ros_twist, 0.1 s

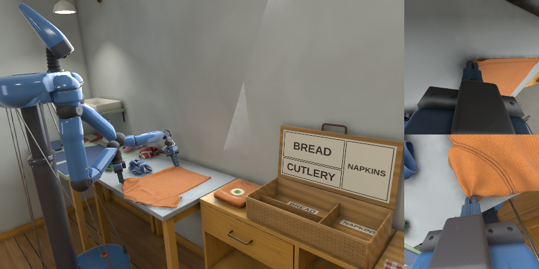R 269 35 834, 7 8 -99, -6 -99 -8, 3. L 649 122 824, 15 -34 -93, 38 -85 37, 3. Base. Camera 213 -1698 1547, 32 91 -27, 93 -35 -7

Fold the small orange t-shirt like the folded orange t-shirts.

right_twist: {linear: {x: -0.003, y: 0.004, z: 0.000}, angular: {x: -0.01, y: 0.01, z: -0.05}}
right_gripper: {position: 0.002}
left_twist: {linear: {x: 0.000, y: 0.000, z: 0.000}, angular: {x: 0.00, y: 0.00, z: 0.00}}
left_gripper: {position: 0.000}
cmd_vel: {linear: {x: 0.000, y: 0.000}, angular: {z: 0.00}}
